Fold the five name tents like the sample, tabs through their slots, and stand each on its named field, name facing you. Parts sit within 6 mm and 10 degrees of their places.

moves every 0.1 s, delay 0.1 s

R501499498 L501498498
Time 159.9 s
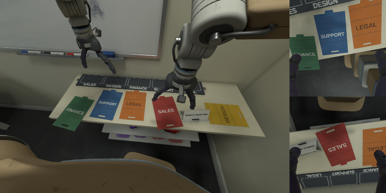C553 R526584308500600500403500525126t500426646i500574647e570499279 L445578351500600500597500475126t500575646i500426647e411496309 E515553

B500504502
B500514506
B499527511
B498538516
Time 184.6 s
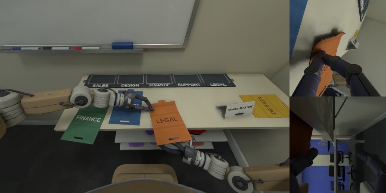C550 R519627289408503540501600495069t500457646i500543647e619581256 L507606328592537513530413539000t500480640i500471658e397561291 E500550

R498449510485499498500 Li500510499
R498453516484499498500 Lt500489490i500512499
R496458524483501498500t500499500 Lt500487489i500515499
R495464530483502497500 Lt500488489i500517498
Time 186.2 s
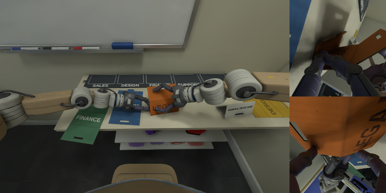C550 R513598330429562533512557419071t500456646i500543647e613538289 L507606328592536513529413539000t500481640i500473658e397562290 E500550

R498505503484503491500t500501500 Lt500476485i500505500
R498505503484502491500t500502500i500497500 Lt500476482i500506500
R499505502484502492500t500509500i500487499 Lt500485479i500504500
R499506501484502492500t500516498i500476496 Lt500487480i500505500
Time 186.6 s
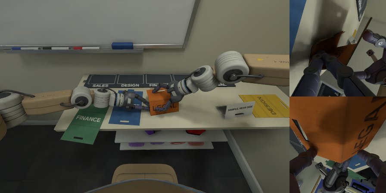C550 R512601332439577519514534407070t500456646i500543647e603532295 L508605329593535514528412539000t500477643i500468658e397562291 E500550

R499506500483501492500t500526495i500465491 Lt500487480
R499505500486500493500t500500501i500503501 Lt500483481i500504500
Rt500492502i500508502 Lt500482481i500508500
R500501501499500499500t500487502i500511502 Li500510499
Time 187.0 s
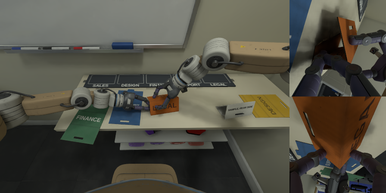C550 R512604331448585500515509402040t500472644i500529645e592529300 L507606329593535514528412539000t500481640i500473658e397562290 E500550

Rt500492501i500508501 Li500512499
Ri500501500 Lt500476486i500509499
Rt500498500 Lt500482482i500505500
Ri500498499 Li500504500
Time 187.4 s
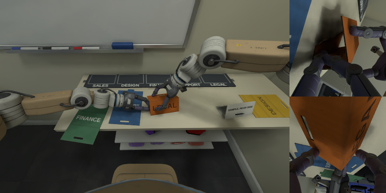C550 R512604332449586499515508401065t500458647i500540647e591529300 L507606328592536514528412539000t500480640i500472658e397562290 E500550

R501500498t500501499 Lt500487483
Rt500502500 Lt500477485i500506500
Rt500503500 Lt500474483i500508500
R501499499 Lt500479486i500505500
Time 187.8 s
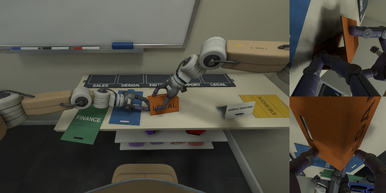C550 R512604331449586499515508401063t500458646i500538646e592529300 L507606328592536514528412539000t500479640i500472658e397562290 E500550

Rt500504499 Lt500491485i500507500
Lt500492485i500506500
Li500504500
Rt500503500 Lt500484484
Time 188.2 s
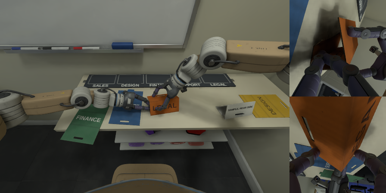C550 R512604331449586499515508402060t500461646i500538646e592529300 L507606328592536514528412539000t500481641i500472658e397562290 E500550

Lt500481482i500503500
R500500497t500501500i500501500 Lt500479481i500505500
R501504495t500501500 Lt500472483i500507500
R501506494 Lt500478478i500509499
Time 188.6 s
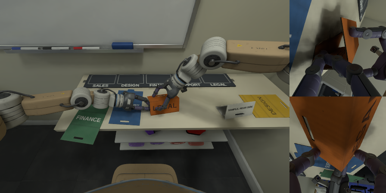C550 R512604331449586499515508401060t500461646i500538646e592529300 L507606328592536514528412539000t500482640i500473658e397562290 E500550

R501505494i500501500 Lt500484483i500505500
R501504495t500503500i500496500 Lt500489485i500505500
R501504496t500507499i500491499 Lt500484483
R501504496i500491499 Lt500481481i500501500
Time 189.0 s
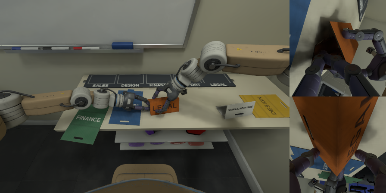C550 R513607329449586500515508401061t500460646i500538646e593531300 L507606328592536514528412539000t500481641i500473658e397562290 E500550

R501504496t500507499i500492499 Lt500474483
R501504495t500508500 Lt500472481
R501505494i500495500 Lt500474482
R501505495t500507500i500495500 Lt500486482
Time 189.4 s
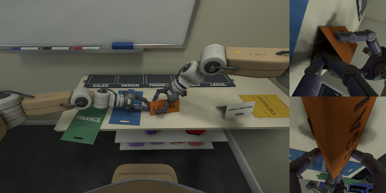C550 R513609328449586499515508401050t500464645i500531645e593532299 L508605329593535514528412538000t500478642i500469658e397562290 E500550

Lt500488482i500506500
L499508497
Rt500507499 Lt500486484
Lt500483483
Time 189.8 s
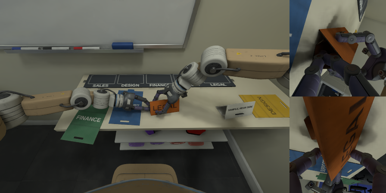C550 R513609328448586500515509401049t500464646i500530645e594532299 L507606328592535514528412539000t500480640i500473658e397562290 E500550

L497500499t500481481
L489494498t500474483
R500504497 L479488496t500481481i500502500
R500505497i500496500 L470483494t500486484
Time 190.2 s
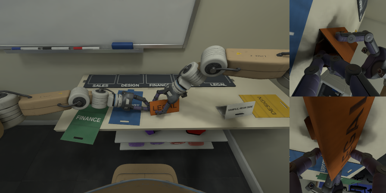C550 R513609328448586500515509401049t500464646i500530646e594532299 L505605328592536514528412539000t500478640i500468658e394561289 E500550

R500503500497500499500 L464474494t500491486i500511500
R500498503493500498500 L462464494t500491489i500511500
R499495512493502497500 L457465496500500500500i500509500
R500496525496505498500i500494499 L449478500500498501500i500508500
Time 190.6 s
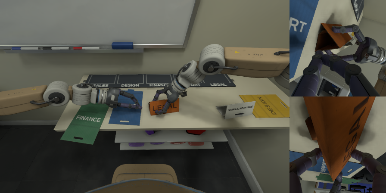C550 R513609328449586495515504401048t500466646i500531646e592532300 L490595325592537514529413539000t500479639i500465658e381553283 E500550

R500497534499506500500t500505499i500491498 L443488503500497501500t500489490i500508500
R500498536500506500500t500505499 L441491504500497501500t500488489e475484471
R501499535501507500500i500492499 L442491504499497501500t500489490e479483472
R502500535501507500500 L441492503499497501500t500488490i500507500
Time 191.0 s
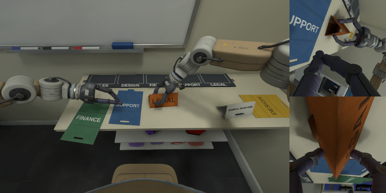C550 R513608341450587495508499400044t500468645i500529646e582531302 L467588326590538519529413540000t500479639i500466658e368545269 E500550

R501500526501505500500t500502500i500497500 L442492503500497501500t500489491
R501499513t500499500i500500499 L442492504500497501500t500488490
R501490502504498497500t500498500i500502500 L443492504499497501500t500490492
R501473499508493492500t500496500i500504500 L441491504499497501500t500489491i500507499
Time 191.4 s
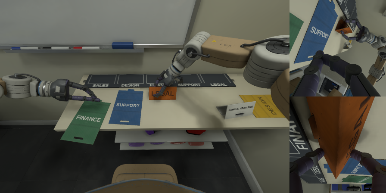C550 R513608353450587499501500400045t500468645i500530646e573532303 L441585328589540523528414542000t500479640i500466658e361540257 E500550

R501465497512487489500t500491500i500510500 L454493502500497501500t500488491i500507499
R502470495514484486500t500480501i500522501 L477495501t500486488i500507499
R504479494515483485500t500470501i500531501 L496498500500500500500t500490493i500508498
R505486494515483485500t500464498i500537499e489473493 Lt500490492
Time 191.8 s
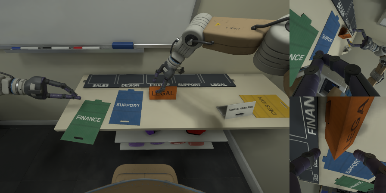C550 R514596353463593507519514403065t500458646i500540646e571519302 L422583329587540527526414544000t500479640i500466658e359538251 E500550

R506491494514483485500t500464490i500538490 Lt500488491i500507498
R506493493514483485500t500473487i500531486 Lt500490492i500510498
R506494493515483485500t500486492i500519489 Lt500493494i500512499
R506494493515483485500 L501498499t500493493i500514498
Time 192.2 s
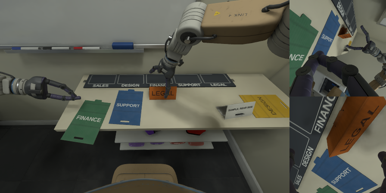C550 R516592351481596520547527416126t500414639i500584640e568509299 L422583329588540526526414544000t500474637i500466656e360538252 E500550

R506495493515483485500t500497498 Li500511499
R506497494515483485500t500499499 Lt500495494i500511500
R506498494515483485500t500497498 Lt500493493
R506498494515482485500t500499499 Lt500494494
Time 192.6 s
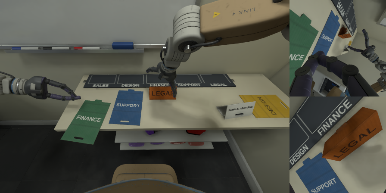C550 R519591349494592539573530439126t500407634i500593635e565502296 L422583330588540526526414544000t500474637i500467656e360538252 E500550

R506499494515483485500 Lt500492493
R506500494515483485500t500501500 Li500512499
R506501494515483485500 Lt500493493i500510500
R506501494515483485500e488506501 Lt500492492i500511500
